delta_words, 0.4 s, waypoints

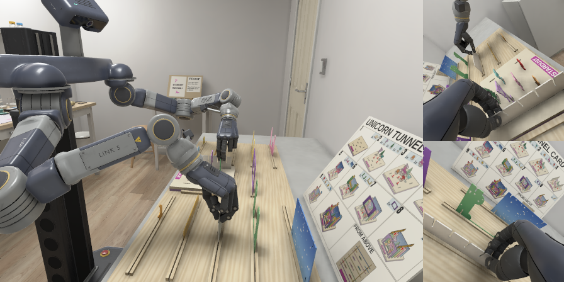R 25 336 511, 6 100 -1, 99 -6 -15, 0, tips 15 40 124, 23 53 125, 6 53 125, -10 40 63, -21 40 56. L 44 328 874, -2 100 -8, 13 8 99, 0, tips 15 -41 124, 23 -53 125, 7 -54 125, -10 -43 56, -22 -42 51. Base. Camera 1197, 0 29 96, 100 -1 0

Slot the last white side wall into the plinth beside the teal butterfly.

R up 13 tipaway 0t502510496i499496498m499493497r500500496l500500498 L right 0t501501500i500499500m500499500r500500500l500500500
